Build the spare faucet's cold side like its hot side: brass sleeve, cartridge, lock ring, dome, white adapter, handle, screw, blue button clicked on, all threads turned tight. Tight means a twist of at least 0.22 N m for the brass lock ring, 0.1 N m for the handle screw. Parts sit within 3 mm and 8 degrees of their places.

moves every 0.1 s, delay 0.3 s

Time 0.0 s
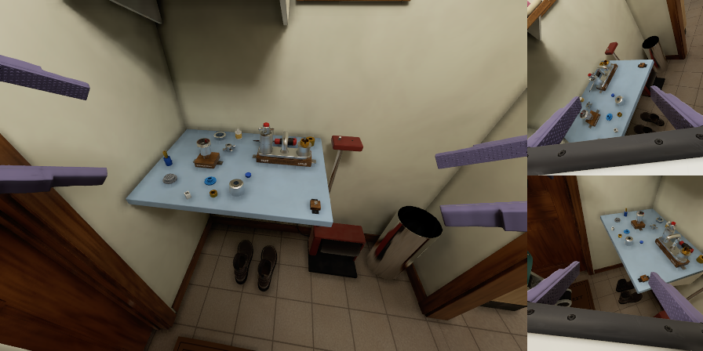C542 R561548301429557541555507583128e628563223 L445532310561552560541543420128e367561258 E514541

hold
L495506489503503500500
L488514473506507499500
L483518463509510499500
L483520461509511499500e529553487
L484521461509511500500e527544473
L483521460509511500500e526537463
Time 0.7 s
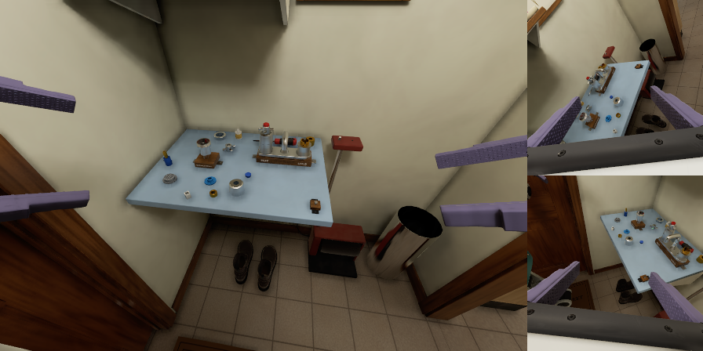C542 R561548301429557541555507583128e628563223 L439538297568545558533552421128e374578256 E514541

L487515470506508500500e519524470
L494507487e507508486
L499502497e500500496
Le498499499
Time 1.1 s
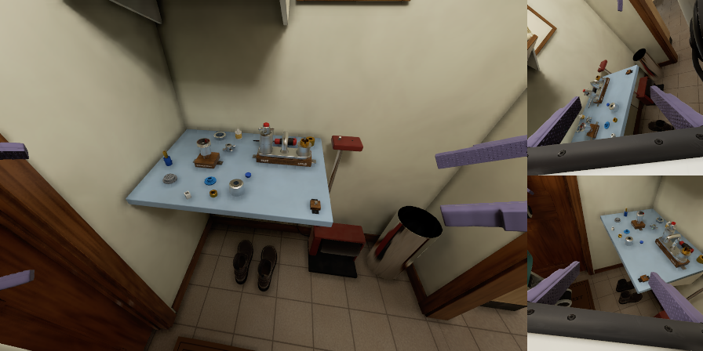C541 R561548301429557541555507583128e628563224 L433545284576537554524560424128e386594244 E514541

hold
hold
hold
B503500504
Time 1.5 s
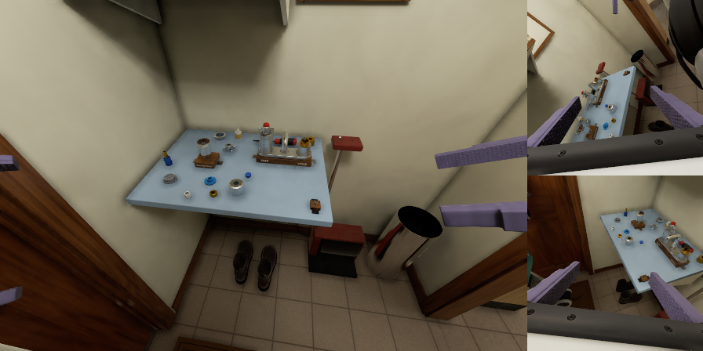C542 R561548301429557541555507583128e628563223 L433545283576538553523560423128e385594243 E514541

B512500513
B525501526
L500501503500500500500 B537501539
R499501503 L500501502 B546502550
